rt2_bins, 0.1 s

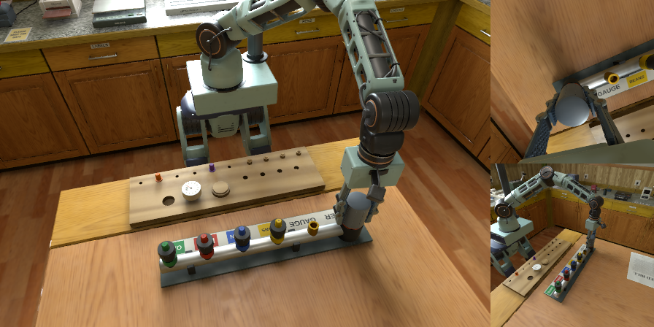R 597 189 82, 0 0 -100, -16 -99 0, 52. Base. Camera 976 -139 694, -69 15 -71, 23 97 -2

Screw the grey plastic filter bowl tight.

0 128 128 128 128 128 121 176 128 128 128
